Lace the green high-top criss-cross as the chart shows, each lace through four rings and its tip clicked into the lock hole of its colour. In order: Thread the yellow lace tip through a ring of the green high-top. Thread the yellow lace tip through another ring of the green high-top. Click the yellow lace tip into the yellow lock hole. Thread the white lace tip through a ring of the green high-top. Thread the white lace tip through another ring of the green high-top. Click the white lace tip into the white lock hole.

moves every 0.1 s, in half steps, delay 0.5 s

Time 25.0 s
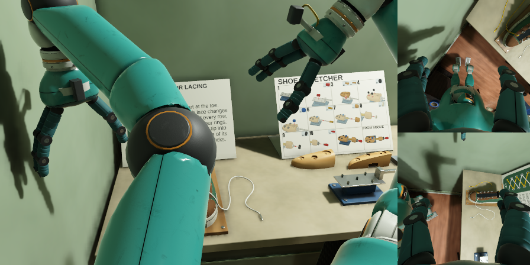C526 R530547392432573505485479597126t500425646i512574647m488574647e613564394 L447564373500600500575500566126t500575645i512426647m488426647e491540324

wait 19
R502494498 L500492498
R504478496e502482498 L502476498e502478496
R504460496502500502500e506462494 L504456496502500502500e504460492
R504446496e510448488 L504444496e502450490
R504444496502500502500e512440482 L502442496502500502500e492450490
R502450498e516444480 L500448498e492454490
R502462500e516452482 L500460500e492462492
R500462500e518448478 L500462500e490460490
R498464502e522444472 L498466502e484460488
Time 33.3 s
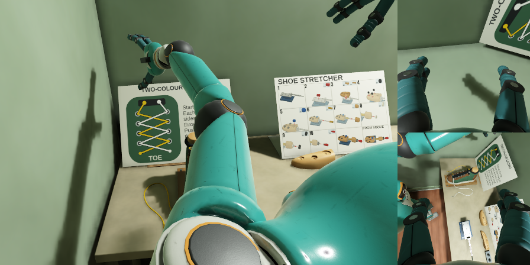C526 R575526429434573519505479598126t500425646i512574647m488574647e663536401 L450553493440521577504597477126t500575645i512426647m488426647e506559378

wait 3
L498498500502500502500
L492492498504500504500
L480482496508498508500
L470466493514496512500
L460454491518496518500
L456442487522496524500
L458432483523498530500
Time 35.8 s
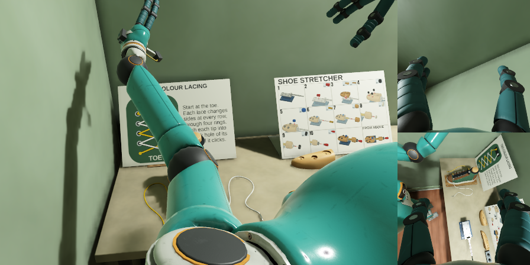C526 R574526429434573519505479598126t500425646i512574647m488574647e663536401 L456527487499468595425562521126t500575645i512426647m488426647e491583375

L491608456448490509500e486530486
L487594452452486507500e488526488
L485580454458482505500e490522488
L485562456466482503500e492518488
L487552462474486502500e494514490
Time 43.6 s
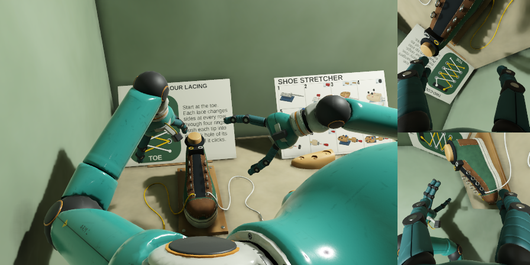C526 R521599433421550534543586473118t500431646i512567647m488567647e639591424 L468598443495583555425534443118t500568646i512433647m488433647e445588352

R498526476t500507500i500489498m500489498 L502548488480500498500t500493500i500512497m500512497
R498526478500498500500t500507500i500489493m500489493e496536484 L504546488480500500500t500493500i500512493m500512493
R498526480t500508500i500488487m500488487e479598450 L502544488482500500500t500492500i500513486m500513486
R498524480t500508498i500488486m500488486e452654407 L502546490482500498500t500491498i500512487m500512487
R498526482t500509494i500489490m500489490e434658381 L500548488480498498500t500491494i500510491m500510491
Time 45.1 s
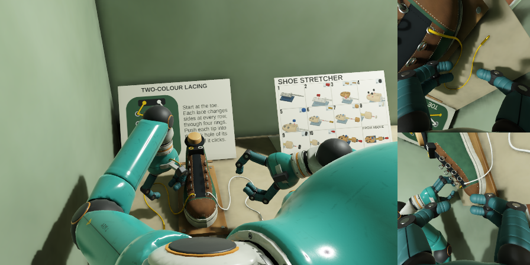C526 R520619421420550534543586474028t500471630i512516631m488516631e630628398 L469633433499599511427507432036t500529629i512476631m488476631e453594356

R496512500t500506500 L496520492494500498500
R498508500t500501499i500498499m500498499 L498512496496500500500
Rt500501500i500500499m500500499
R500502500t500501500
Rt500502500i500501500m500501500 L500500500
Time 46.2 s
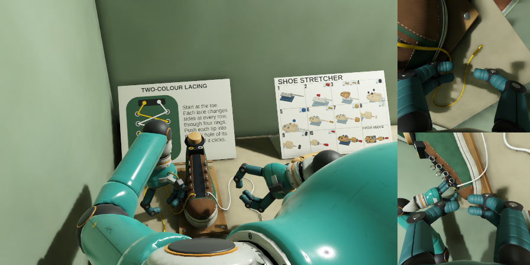C526 R518625421420550534543586474013t500485630i512514630m488514630e632628398 L468642429500600500427500432032t500525630i512476630m488476630e454596356

L488526480500478500500
L490532480500482500500
L494532486500488500500
L498528494
L500524498
L502518500
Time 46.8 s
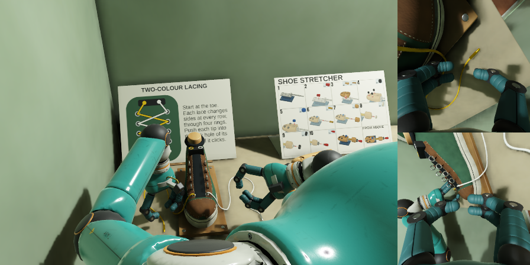C526 R518625421420550534543586474013t500485630i512514630m488514630e632628398 L466646426500600500435500424032t500525630i512476630m488476630e453599353

L502518500
Lm500499501
Li500499502m500499502
Li500498502
Li500498503m500498503
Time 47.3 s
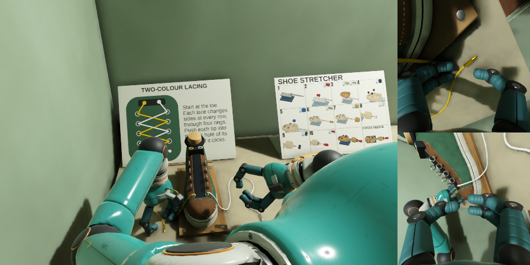C526 R518625421420550534543586474013t500485630i512514630m488514630e632628398 L465651424500600501440501420031t500525629i512477630m488477630e453602351

Lt500500502
Li500497503
L500518498t500496501i500502502m500502502
Lt500495501i500504501m500504501
hold
Lt500497501i500504501m500504501
Lt500498501i500504501m500504501
Lt500498501m500504501
Lt500497501i500503501m500503501
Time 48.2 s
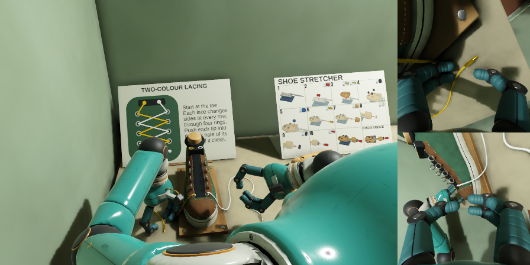C526 R518625421420550534543586474013t500485630i512514630m488514630e632628398 L466651425500600501439501420028t500524629i512479630m488478630e453603351

Li500503501m500503501
Lt500497502i500503502m500503502
Lt500497502i500503502m500503502
Li500503502m500503502
Lt500497501i500504501m500504501
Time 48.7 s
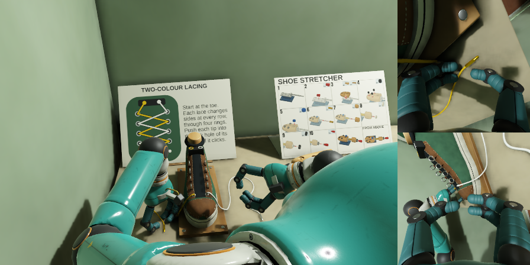C526 R518625421420550534543586474013t500485630i512514630m488514630e632628398 L466652425500600501439501420017t500518628i512485629m488485629e453603351

Lt500497501
Lt500497501i500504501m500504501
Lt500497502
Lt500497502i500503502m500503502
Lt500497502i500503502m500503502
Lt500497501i500503501m500503501
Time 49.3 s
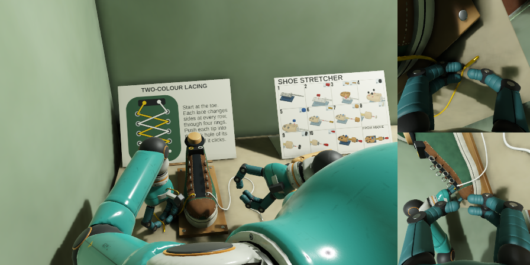C526 R518625421420550534543586474013t500485630i512514630m488514630e632628398 L466652425500600501439501420006t500514628i512491629m488490629e453603351

Lt500497501i500503501m500503501
Lt500497501i500503501m500503501
Li500503502m500503502
Lt500497501
Lt500500501i500500501m500500501
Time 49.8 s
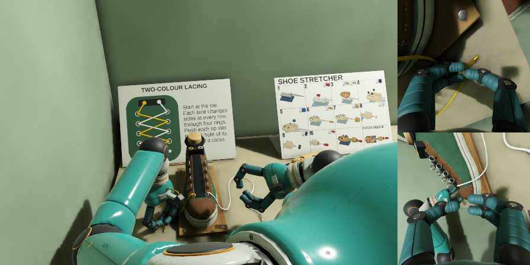C526 R518625421420550534543586474013t500485630i512514630m488514630e632628398 L466652425500600501439501420000t500509628i512496629m488495629e453603351

Lt500497498i500502499m500501499
Lt500495497i500503498m500503498
hold
Li500504499
hold
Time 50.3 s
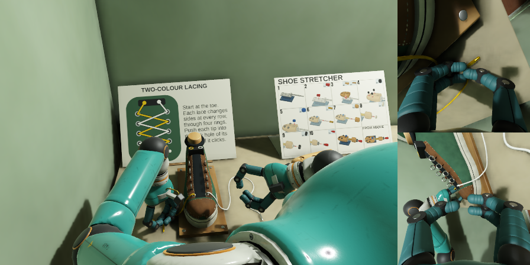C526 R518625421420550534543586474013t500485630i512514630m488514630e632628398 L466651425500600501439501420000t500508629i512497630m488498630e453602351

hold
L498510496
L498502498
L500490498
L500476500
L502474502
L502484500
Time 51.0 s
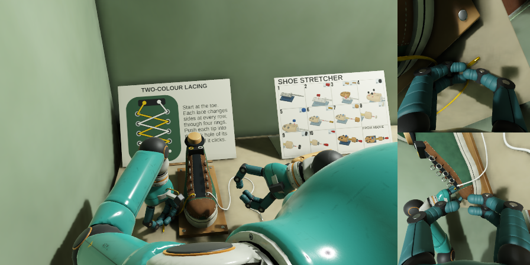C526 R518625421420550534543586474013t500485630i512514630m488514630e632628398 L466652425500600501439501420000t500507628i512496629m488498629e453603351

hold
hold
L500502500
hold
hold
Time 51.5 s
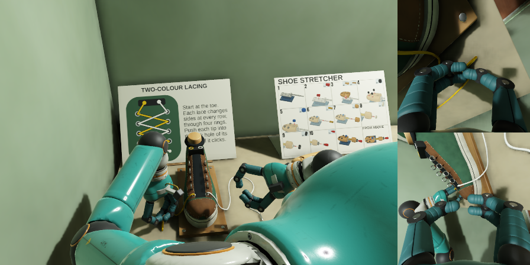C526 R518624421420550534543586474013t500485630i512514630m488514630e632628398 L466647425500600500439500420000t500507629i512497630m488498630e452601352

hold
hold
hold
L500504500
hold
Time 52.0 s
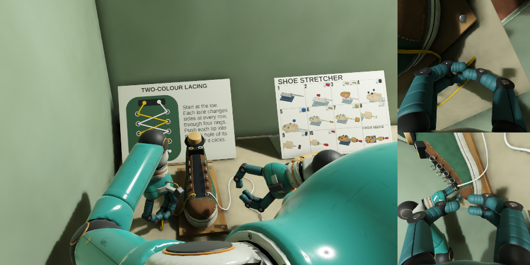C526 R518625421420550534543586474013t500485630i512514630m488514630e632628398 L466646425500600500439500420000t500507629i512497630m488498630e452601352

hold
hold
hold
hold
hold
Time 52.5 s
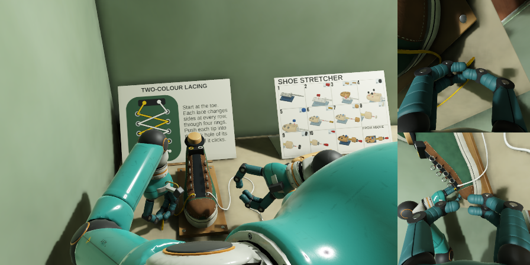C526 R518625421420550534543586474013t500485630i512514630m488514630e632628398 L466647425500600500439500420000t500507629i512497630m488498630e452601352

hold
hold
hold
hold
hold
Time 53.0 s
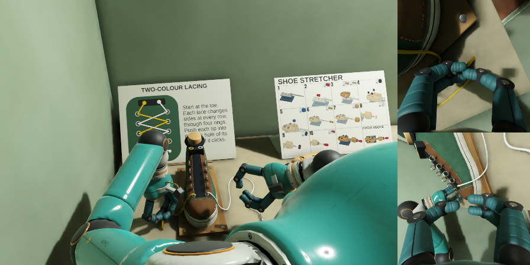C526 R518625421420550534543586474013t500485630i512514630m488514630e632628398 L466647425500600500439500420000t500507629i512497630m488498630e452601352

hold
hold
hold
hold
hold
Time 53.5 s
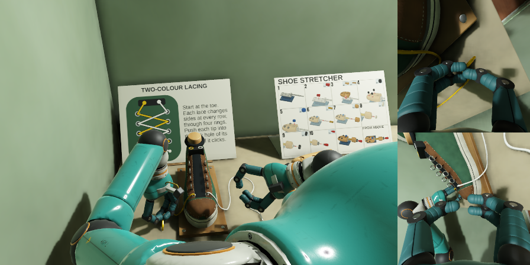C526 R518625421420550534543586474013t500485630i512514630m488514630e632628398 L466647425500600500439500420000t500507629i512497630m488498630e452601352

hold
hold
hold
hold
hold
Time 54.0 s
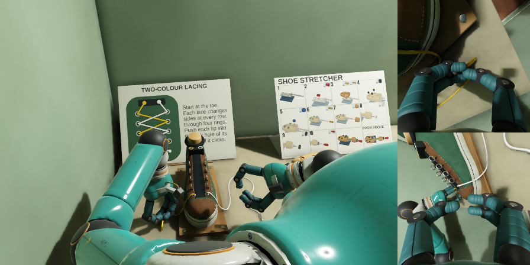C526 R518625421420550534543586474013t500485630i512514630m488514630e632628398 L466647425500600500439500420000t500507629i512497630m488498630e452601352

hold
hold
hold
hold
hold
